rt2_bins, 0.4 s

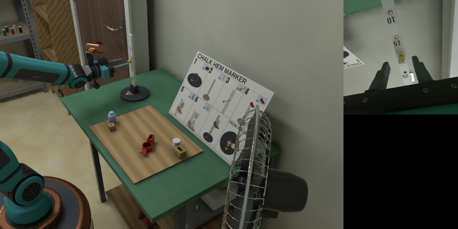R 611 134 981, 100 4 0, -4 100 0, 49. Camera 75 -1102 1611, 45 69 -56, 84 -54 0

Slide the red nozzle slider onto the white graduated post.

0 109 78 117 95 163 125 113
